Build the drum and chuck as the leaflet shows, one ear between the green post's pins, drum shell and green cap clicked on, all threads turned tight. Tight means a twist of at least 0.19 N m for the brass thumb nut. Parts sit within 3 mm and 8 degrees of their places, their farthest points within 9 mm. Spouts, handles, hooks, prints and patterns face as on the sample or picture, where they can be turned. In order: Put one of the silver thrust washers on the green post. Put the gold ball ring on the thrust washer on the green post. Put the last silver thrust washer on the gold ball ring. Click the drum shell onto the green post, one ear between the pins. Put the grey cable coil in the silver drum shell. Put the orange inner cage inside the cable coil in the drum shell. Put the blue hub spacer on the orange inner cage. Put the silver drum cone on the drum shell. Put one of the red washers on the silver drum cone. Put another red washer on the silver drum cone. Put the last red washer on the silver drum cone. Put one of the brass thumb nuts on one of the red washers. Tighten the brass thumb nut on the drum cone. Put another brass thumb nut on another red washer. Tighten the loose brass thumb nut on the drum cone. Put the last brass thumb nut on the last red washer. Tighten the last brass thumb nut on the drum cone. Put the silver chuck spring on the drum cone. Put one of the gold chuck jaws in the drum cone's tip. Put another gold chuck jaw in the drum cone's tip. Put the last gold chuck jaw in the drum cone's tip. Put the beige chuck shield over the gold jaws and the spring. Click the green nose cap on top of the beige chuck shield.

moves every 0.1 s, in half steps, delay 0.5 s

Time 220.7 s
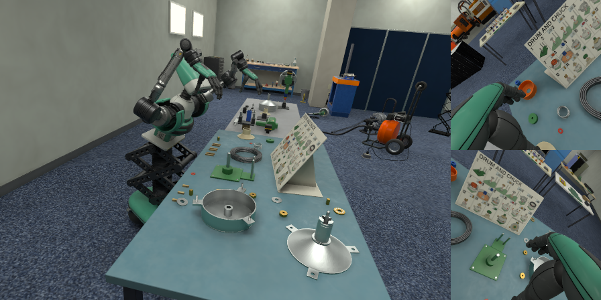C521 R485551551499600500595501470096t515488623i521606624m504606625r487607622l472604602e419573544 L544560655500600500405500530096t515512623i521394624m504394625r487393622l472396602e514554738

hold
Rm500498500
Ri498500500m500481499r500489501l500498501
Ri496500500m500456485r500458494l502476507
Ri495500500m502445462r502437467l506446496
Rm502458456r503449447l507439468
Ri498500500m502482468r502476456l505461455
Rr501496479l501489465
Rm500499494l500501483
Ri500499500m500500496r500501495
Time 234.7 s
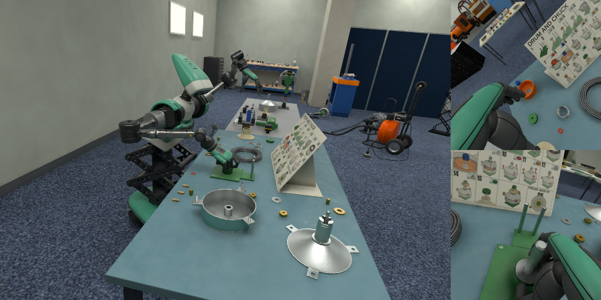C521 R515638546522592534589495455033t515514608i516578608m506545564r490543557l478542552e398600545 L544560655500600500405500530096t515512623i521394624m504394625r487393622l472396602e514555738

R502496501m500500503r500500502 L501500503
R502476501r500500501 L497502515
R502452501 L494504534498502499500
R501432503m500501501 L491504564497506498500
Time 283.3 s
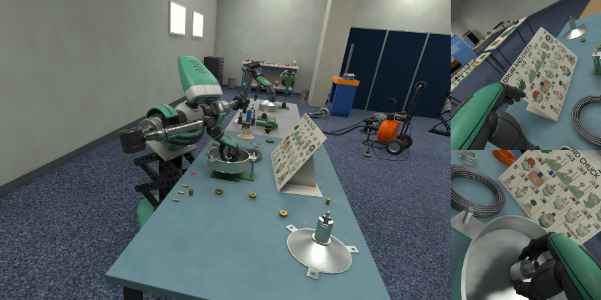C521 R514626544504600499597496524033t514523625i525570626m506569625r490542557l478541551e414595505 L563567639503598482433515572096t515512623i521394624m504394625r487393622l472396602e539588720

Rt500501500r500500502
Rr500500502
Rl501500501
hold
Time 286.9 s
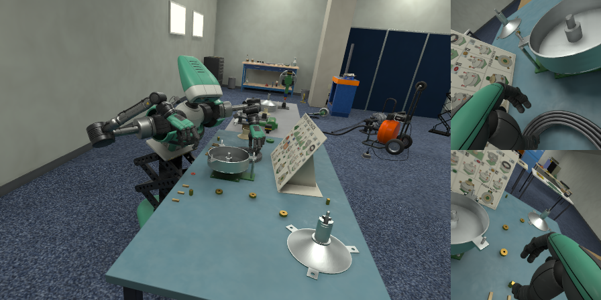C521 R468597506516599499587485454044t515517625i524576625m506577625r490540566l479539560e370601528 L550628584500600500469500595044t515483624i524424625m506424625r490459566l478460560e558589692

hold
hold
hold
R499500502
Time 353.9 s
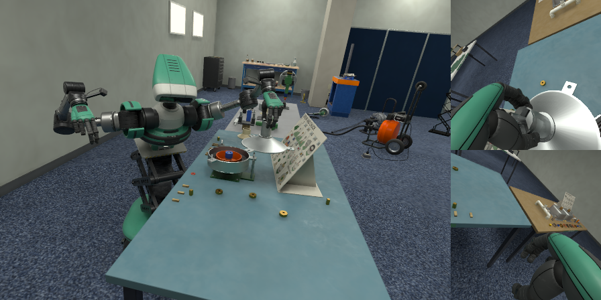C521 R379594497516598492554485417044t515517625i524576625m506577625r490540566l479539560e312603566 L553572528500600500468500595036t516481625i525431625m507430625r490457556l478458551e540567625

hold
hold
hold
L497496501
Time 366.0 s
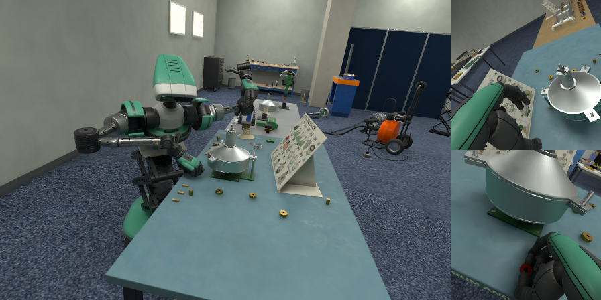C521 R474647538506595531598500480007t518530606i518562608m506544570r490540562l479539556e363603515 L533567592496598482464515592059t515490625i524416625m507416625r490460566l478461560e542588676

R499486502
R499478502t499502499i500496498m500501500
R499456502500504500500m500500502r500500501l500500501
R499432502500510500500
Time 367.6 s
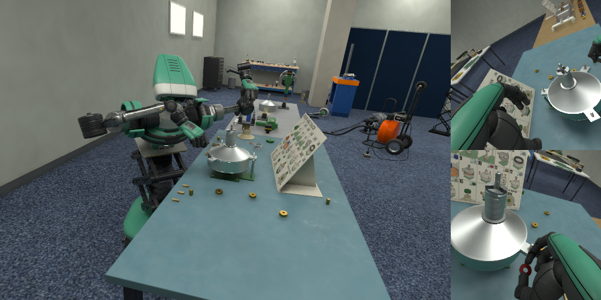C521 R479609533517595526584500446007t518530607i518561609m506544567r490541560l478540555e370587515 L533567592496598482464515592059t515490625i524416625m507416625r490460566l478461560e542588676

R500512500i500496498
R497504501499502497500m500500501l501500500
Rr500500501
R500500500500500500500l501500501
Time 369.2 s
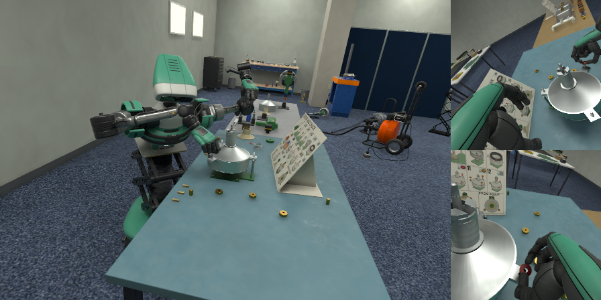C521 R494611523522594526575500434007t518531607i518562609m506544568r490541560l479540555e383586514 L533567591496598482464515592059t515490625i524416625m507416625r490460566l478461560e542588676

R500502500
R500504500501500498500
R500508500
R500510500
R500510500
R500508500
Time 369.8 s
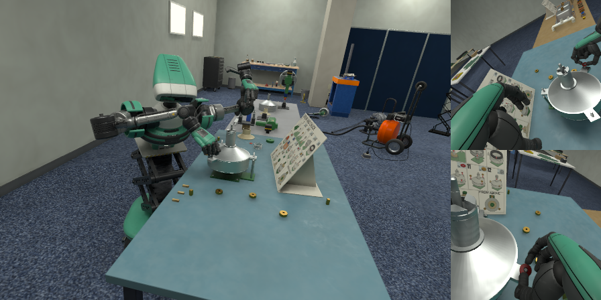C521 R494612523522594526575500434007t518531607i518562609m506544568r490541560l479540555e383586513 L533567592496598482464515592059t515490625i524416625m507416625r490460566l478461560e542588676

hold
hold
hold
Rt499502498m500500499
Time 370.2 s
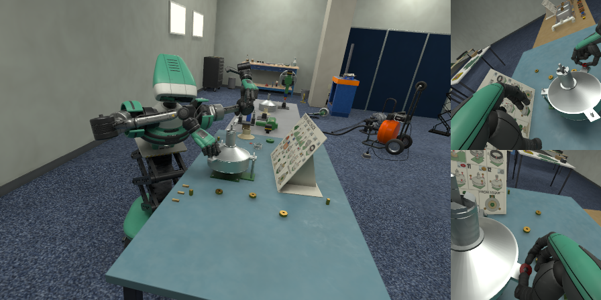C521 R495614523523594526575500434007t518531607i518561608m506544568r490541560l479540555e382587513 L533567592496598482464515592059t515490625i524416625m507416625r490460566l478461560e542588676

R500502500t499503498i501496499r500501499l500501499
Rm500501498r500501498l500501498
Rm500501498
Rr500500498
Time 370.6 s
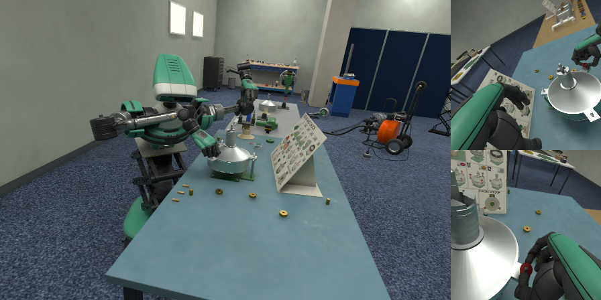C521 R495614523523594526575500434007t518531607i518561607m506544568r490541560l479540555e382588513 L533567592496598482464515592059t515490625i524416625m507416625r490460566l478461560e542588676

Rt500503498i500496499
Ri500498500r500500501
R500498500m500499501l501500501
R501500498i500498500m500499502
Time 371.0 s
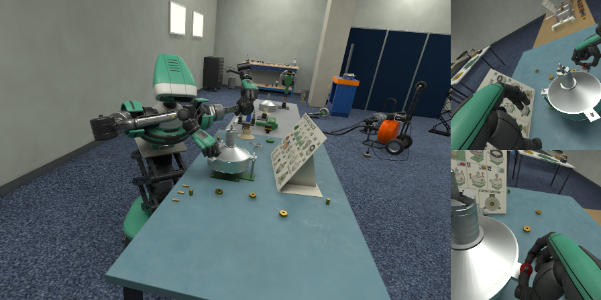C521 R495615523523594526575500434007t518531607i518560607m506544567r490542560l478541554e382588513 L533567592496598482464515592059t515490625i524416625m507416625r490460566l478461560e542588676

Rt500501500i500497499
Rt500502500m500500501
Rt500503500i500497499m500501499r500500499l500500499
Rm500501498
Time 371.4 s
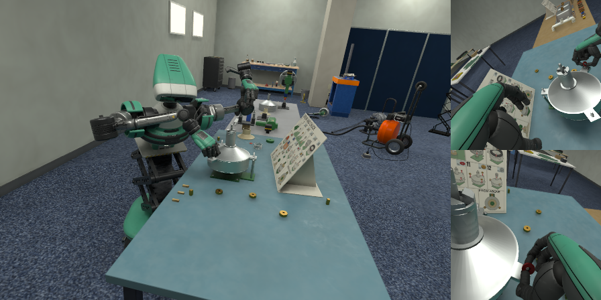C521 R495615523523594526575500434002t517534605i519557607m506545565r490542558l478541553e382588513 L533567591496598482464515592059t515490625i524416625m507416625r490460566l478461560e542588676

R500500500t500503499i501496499r500500498
Rl500500499
hold
hold
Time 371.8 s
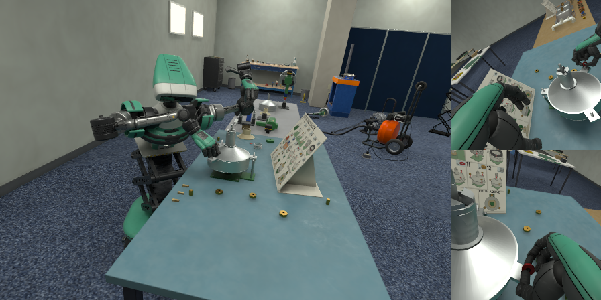C521 R495615523523594526575500434000t518534605i519556607m506544567r490542559l479541554e383588513 L533567592496598482464515592059t515490625i524416625m507416625r490460566l478461560e542588676

hold
Rm500500499
Rr500501500
hold
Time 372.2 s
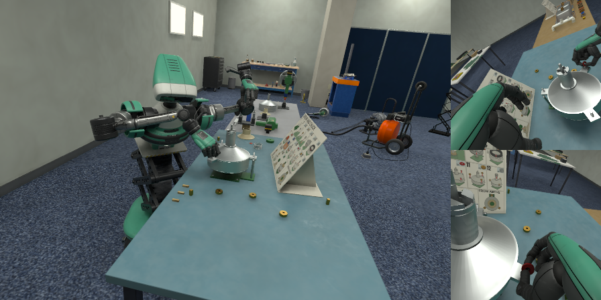C521 R495615523523594526575500434000t518535606i519556608m506545565r490542558l478541553e383588513 L533567592496598482464515592059t515490625i524416625m507416625r490460566l478461560e542588676

hold
hold
Ri500496498
hold
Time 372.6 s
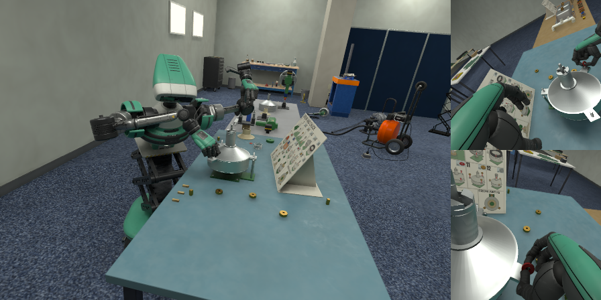C521 R495615523523594526575500434000t518535605i519556608m506545565r490542558l478541552e383588513 L533567592496598482464515592059t515490625i524416625m507416625r490460566l478461560e542588676

hold
hold
hold
hold
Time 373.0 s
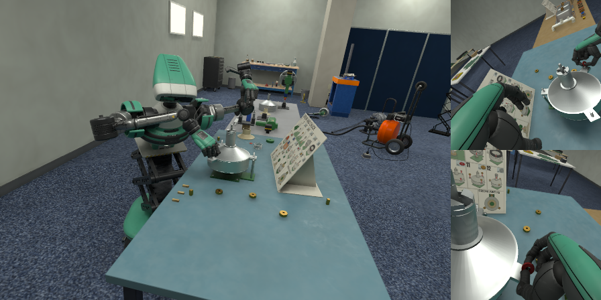C521 R495615523523594526575500434000t518535605i519556608m506545564r490543558l478541552e383588513 L533567592496598482464515592059t515490625i524416625m507416625r490460566l478461560e542588676

hold
hold
hold
hold
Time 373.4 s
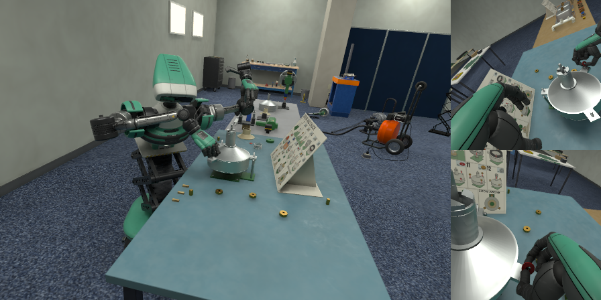C521 R495615523523594526575500434000t518535605i519556608m506544564r490543558l478541552e383588513 L533567592496598482464515592059t515490625i524416625m507416625r490460566l478461560e542588676

hold
hold
Rt500502500
Ri501496497
hold
hold
Rt500502499
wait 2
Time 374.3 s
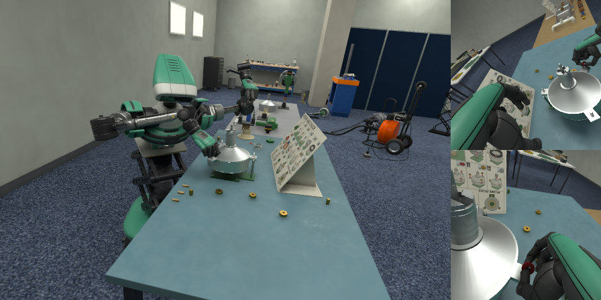C521 R495615523523594526575500434000t518535605i519556608m506544564r490543558l478541552e383588513 L533567592496598482464515592059t515490625i524416625m507416625r490460566l478461560e542588676

hold
hold
hold
hold
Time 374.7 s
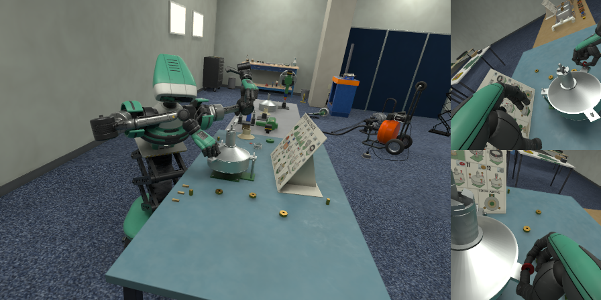C521 R495615523523594526575500434000t518535606i519556608m506544564r490543558l478541552e383588513 L533567592496598482464515592059t515490625i524416625m507416625r490460566l478461560e542588676

hold
hold
hold
hold
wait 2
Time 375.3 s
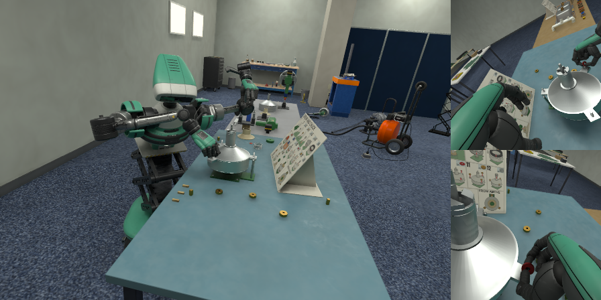C521 R495615523523594526575500434000t518535605i519556608m506544564r490543558l478541552e383588513 L533567592496598482464515592059t515490625i524416625m507416625r490460566l478461560e542588676

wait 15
Rt499502499
hold
hold
hold
hold
hold
hold
hold
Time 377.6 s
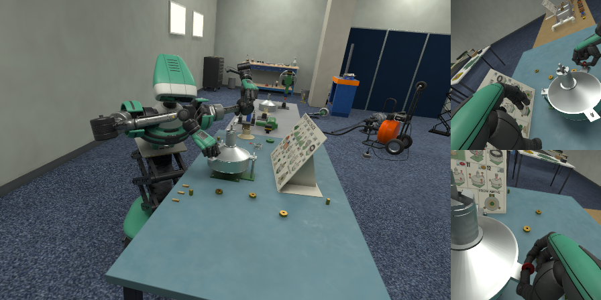C521 R495615523523594526575500434000t518535605i519556608m506544564r490543558l478541552e383588513 L533567592496598482464515592059t515490625i524416625m507416625r490460566l478461560e542588676

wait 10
Rt500502500
hold
hold
Rt500502499
hold
hold
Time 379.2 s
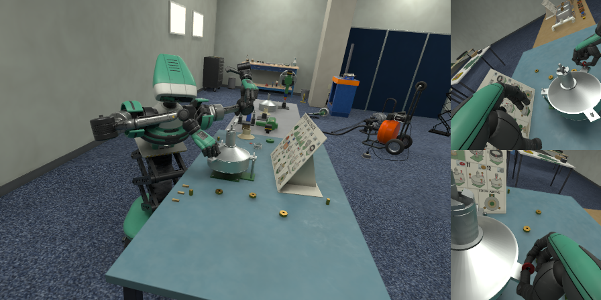C521 R495615523523594526575500434000t517535605i519556608m506544564r490543558l478541552e383588513 L533567592496598482464515592059t515490625i524416625m507416625r490460566l478461560e542588676

hold
hold
hold
hold
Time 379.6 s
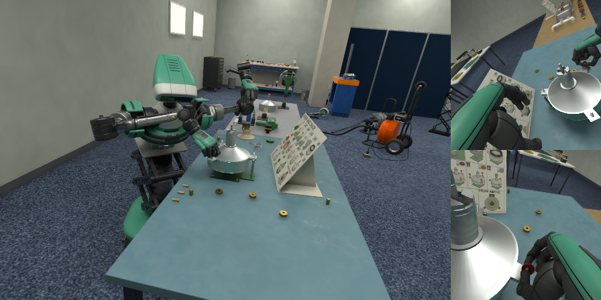C521 R495615523523594526575500434000t517535606i519556607m506544564r490543558l478541552e383588513 L533567592496598482464515592059t515490625i524416625m507416625r490460566l478461560e542588676

hold
hold
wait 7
Ri501496498
hold
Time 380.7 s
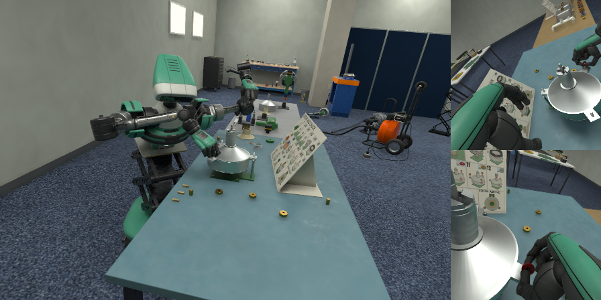C521 R495615523523594526575500434000t518535605i519556607m506544564r490543558l478541552e383588513 L533567592496598482464515592059t515490625i524416625m507416625r490460566l478461560e542588676

hold
hold
hold
hold
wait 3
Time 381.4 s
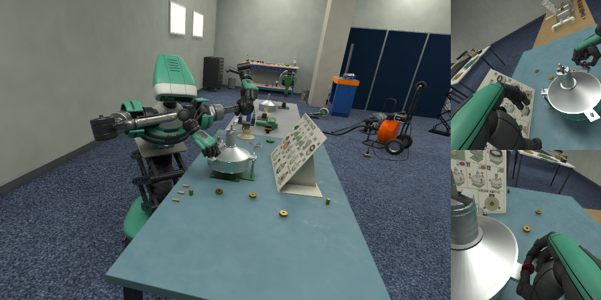C521 R495615523523594526575500434000t518535605i519556608m506544564r490543558l478541552e383588513 L533567592496598482464515592059t515490625i524416625m507416625r490460566l478461560e542588676

hold
Ri500496498
hold
hold
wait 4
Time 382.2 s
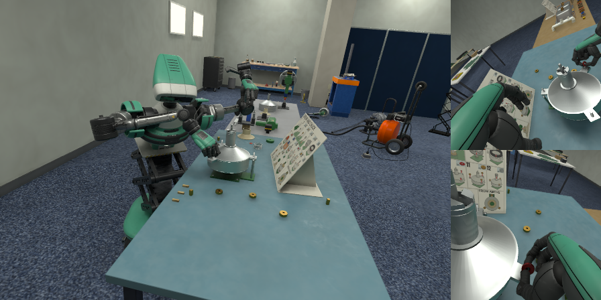C521 R495615523523594526575500434000t518535605i519556608m506544564r490543558l478541552e383588513 L533567592496598482464515592059t515490625i524416625m507416625r490460566l478461560e542588676

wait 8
R500500500
hold
R500498500
hold
R500496500
hold
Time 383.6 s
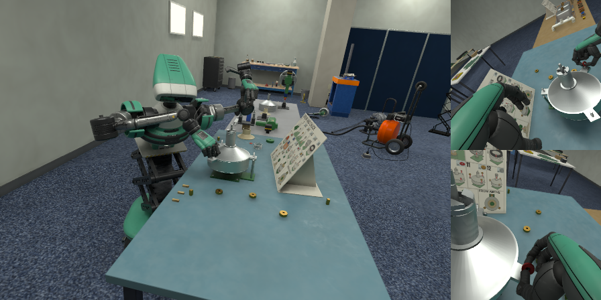C521 R495615523523594526575500434000t518535605i519556608m506544564r490543558l478541552e383588513 L533567592496598482464515592059t515490625i524416625m507416625r490460566l478461560e542588676

R500496500
hold
Rt500501500
R499496502i501497499m500500502r500499501l501500501
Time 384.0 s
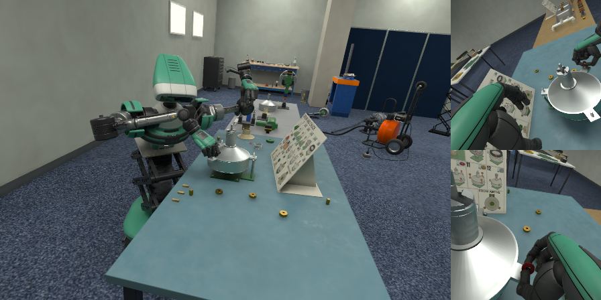C521 R495615523523594526575500434000t518535605i519556608m506544564r490543558l478541552e383588513 L533567592496598482464515592059t515490625i524416625m507416625r490460566l478461560e542588676

Rm500500503
Rr500499502l501499502
Ri500497498
Rm500500501
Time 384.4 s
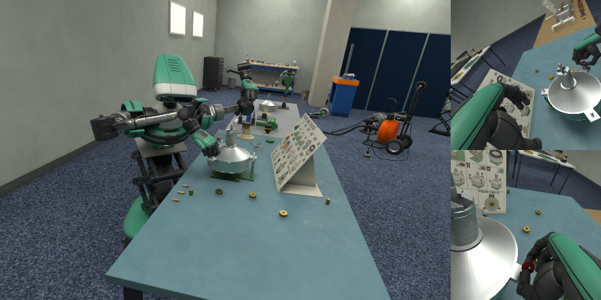C521 R495614523523594526575500434000t518535605i519555608m506544564r490543558l478541552e383588513 L533567591496598482464515592059t515490625i524416625m507416625r490460566l478461560e542588676

Rt500502500i501496497
R499498502i501495497
Rm500500499r500500499l500501499
R501496503t500502500m500500498r500501498
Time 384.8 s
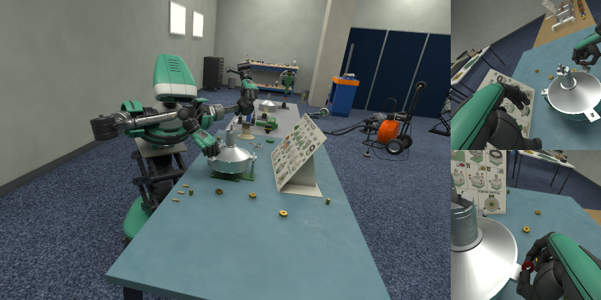C521 R495614522523594526575500434000t518536605i519555608m506544567r490542559l479540554e383587513 L533567591496598482464515592059t515490625i524416625m507416625r490460566l478461560e542588676

hold
R499496502m500500498l500500499
R498496499i500499500m500500499
Ri500500501m500500501r500499501l500500501
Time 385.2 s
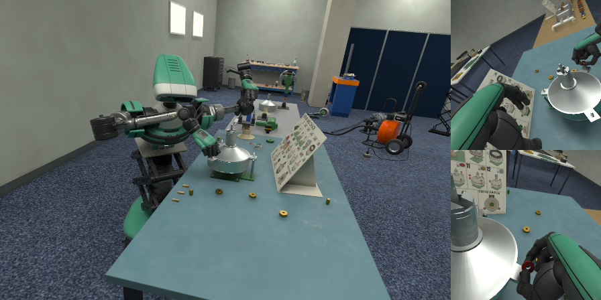C521 R495614523523594526575500434000t518536605i519555608m506544567r490541560l479540554e383587513 L533567591496598482464515592059t515490625i524416625m507416625r490460566l478461560e542588676

R500496500m500500502
Rt500502499i500499500m500500503r500499502
R500496500i500498499
R500496500l501499501
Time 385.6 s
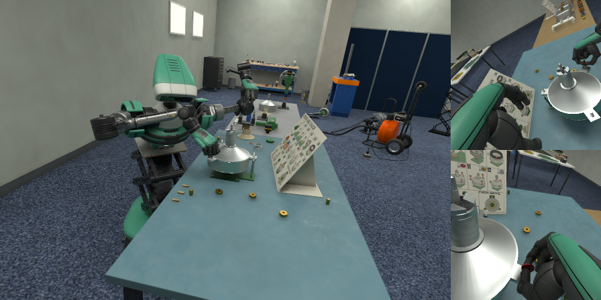C521 R495613523523594526575500434000t518537606i519552606m506544565r490542558l478541553e383587513 L533567592496598482464515592059t515490625i524416625m507416625r490460566l478461560e542588676

R500496500
hold
R499498502
hold
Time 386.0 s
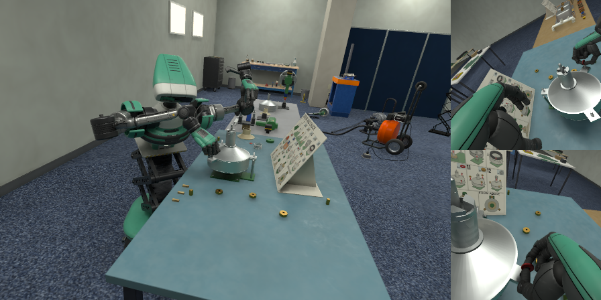C521 R495613523523594526575500434000t518537606i519553607m506544566r490541559l478541554e383587513 L533567592496598482464515592059t515490625i524416625m507416625r490460566l478461560e542588676

hold
R499490490
R501484474502500501500
R501488445504502505500
R501500416506506509500
R501510395510508514500
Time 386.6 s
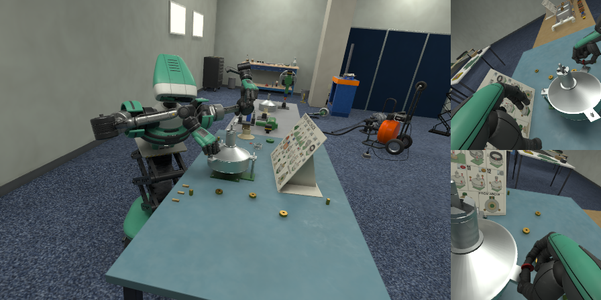C521 R495612523523594526575500434000t517537606i519552607m506544568r490541560l479540555e383587513 L533567592496598482464515592059t515490625i524416625m507416625r490460566l478461560e542588676

R500516389510510517500e537498503
R501524390510510517500e547496505
R503534396510510517500i500498499
R502556407509510518500t501502499i501497499
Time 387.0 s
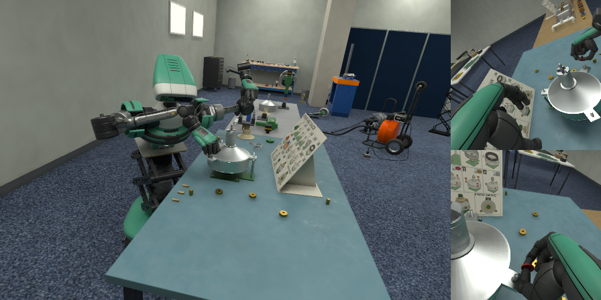C521 R495610517522594527574502433000t517537606i519552607m506544568r490541560l479540555e384587513 L533567592496598482464515592059t515490625i524416625m507416625r490460566l478461560e542588676

R502574422508510517500t501503499m500500499r499501499l500501499
R502592443507510519500m500500498r499501498
R502600465507510519500i500497498l500501498
R503592485506506513500t500504498m500500498r500501498
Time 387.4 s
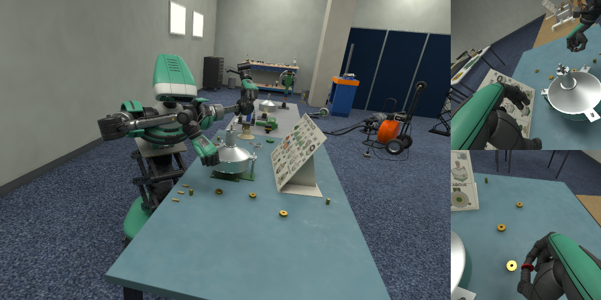C521 R495612494513593534569516429000t517537606i519552607m506544568r490541560l479540555e392587514 L533567591496598482464515592059t515490625i524416625m507416625r490460566l478461560e542587677

R501578496502504508500
R500554500t500503499e498518499
R499534502t500502499i500498499m500500501r500500501e495508497
R500516500m500500502r500499501l500499501
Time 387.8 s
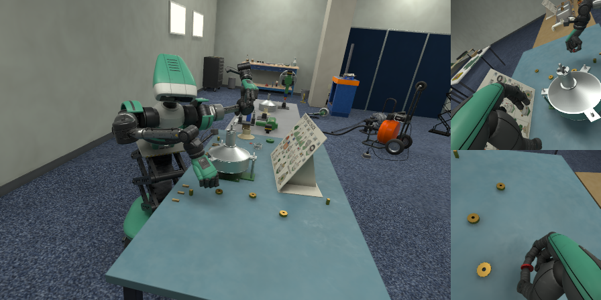C521 R495627477503592540561530427000t518537606i520552607m506544567r490542559l479541554e405591516 L533567591496598482464515592059t515490625i524416625m507416625r490460566l478461560e542587677

Rr500499502l500499502
R499508502m500500502
Rt501504499
Rt501504498
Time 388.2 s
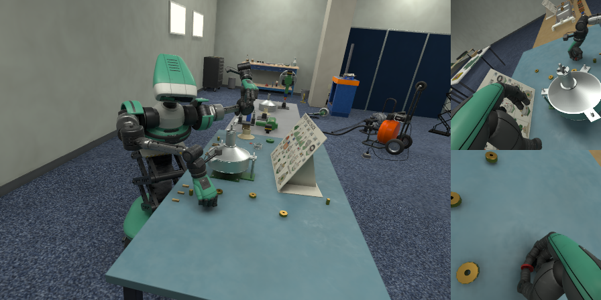C521 R495643475498590543556536426000t518537606i519552607m506544565r490542558l478541553e410597518 L533567591496598482464515592059t515490625i524416625m507416625r490460566l478461560e542588676

R500500500500500500500t501505498i500498500m500500499r500500499l501501499
hold
Ri500498499
Rm500500499r500501499l500500499
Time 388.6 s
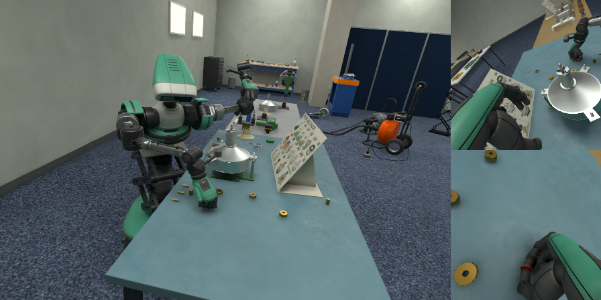C521 R495645475499591542556535425000t517537606i519551607m506544567r490541559l478540554e410597518 L533567592496598482464515592059t515490625i524416625m507416625r490460566l478461560e542587677

R500500500500500500500
hold
hold
hold
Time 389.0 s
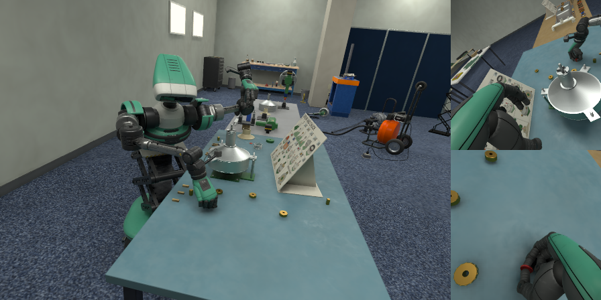C521 R495645475499591541556534425000t518537607i519551608m507544567r490541559l479541554e409597517 L533567592496598482464515592059t515490625i524416625m507416625r490460566l478461560e542588676

hold
R500500500
hold
hold
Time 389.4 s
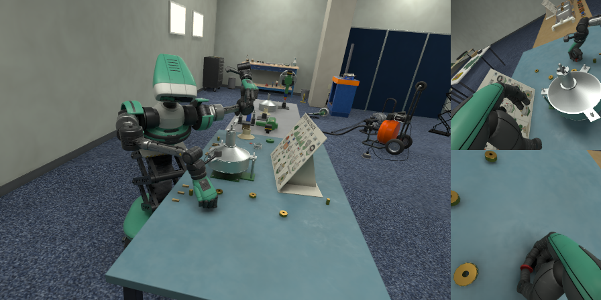C521 R495645475499591541556534425000t518537607i519551608m507544566r490542558l478541553e409597517 L533567592496598482464515592059t515490625i524416625m507416625r490460566l478461560e542588676

hold
Rt500502499i500499499
Rt500501500i500499500
Rt500499500i500501500
Rt500498500i500502500
Rt500497500i500503500
Rt500496500i499504500
Rt500493501i498513501m500500502r500500502l500500502
